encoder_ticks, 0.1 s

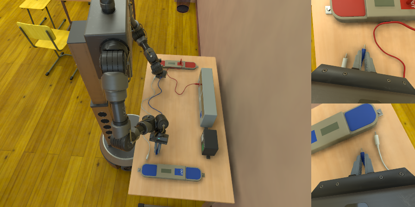R joints -3 34 -54 95 46 -100 -65, 244 -395 21, -17 -51 -84, -95 31 -1, 10. L joints 13 28 -70 95 -7 -93 -42, 331 249 19, 22 44 -87, 90 -45 0, 10. Torso joints 927. Base. Camera 197 -904 1248, 4 58 -81, 100 -7 0
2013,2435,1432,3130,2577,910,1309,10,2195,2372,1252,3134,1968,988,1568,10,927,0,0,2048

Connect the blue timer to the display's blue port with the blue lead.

2043,2498,1362,3227,2613,867,1356,0,2182,2388,1282,3205,1960,950,1541,0,926,0,0,2048
